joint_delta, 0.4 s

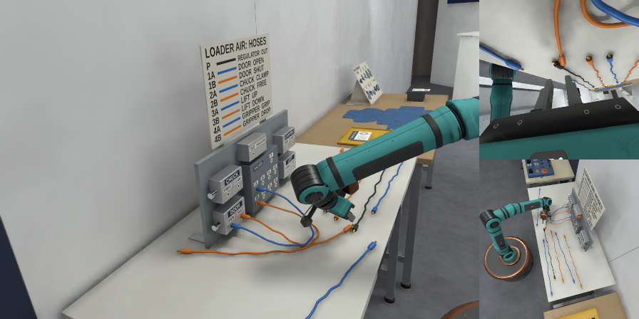R joints -39 6 107 -28 102 142, 522 244 71, -12 -70 -71, 99 -17 0, 24. Camera 63 1135 650, 66 -66 -36, -73 -68 -8

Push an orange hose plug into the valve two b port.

R516517537492445509500
